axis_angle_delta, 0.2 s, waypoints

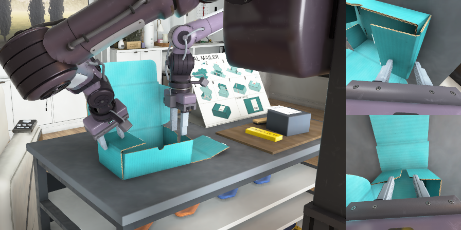R 494 -98 88, 1 0 -100, -100 10 -1, 42. L 518 128 93, 41 -43 -80, 9 90 -44, 48. Base. Camera -388 679 462, 73 -62 -27, -64 -77 2

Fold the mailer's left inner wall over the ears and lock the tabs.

right position: -0.3 0.0 -0.6; rotation: -0.29 0.95 0.13 0.6; gripper: 4.2
left position: 0.0 -0.5 -0.6; rotation: 0.99 -0.12 -0.01 4.9; gripper: 4.8
base: 0.0 0.0 0.0
